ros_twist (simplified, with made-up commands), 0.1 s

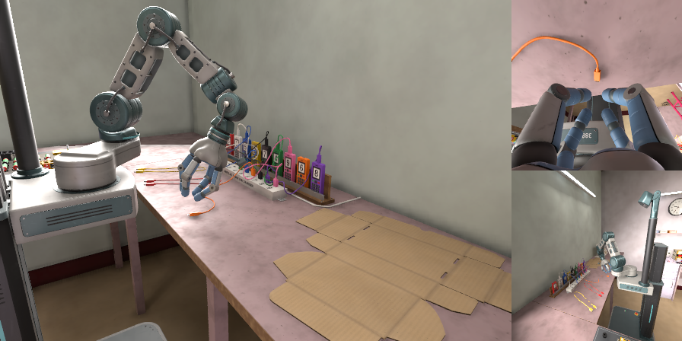R 309 -82 78, -45 13 -88, -79 -51 33, 32, tips 0 -25 158, 25 0 158, 0 25 158, -25 0 158. Base. Camera -42 -921 416, 54 79 -30, 83 -56 1

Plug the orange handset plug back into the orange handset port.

twist: {linear: {x: -0.002, y: 0.000, z: -0.003}, angular: {x: 0.00, y: 0.00, z: 0.00}}
gripper: {position: 0.032}
thumb: {thumb_x: 0.000, thumb_y: 0.000, thumb_z: 0.000}
index: {index_x: 0.000, index_y: 0.000, index_z: 0.000}
middle: {middle_x: 0.000, middle_y: 0.000, middle_z: 0.000}
ring: {ring_x: 0.000, ring_y: 0.000, ring_z: 0.000}
cmd_vel: {linear: {x: 0.000, y: 0.000}, angular: {z: 0.00}}
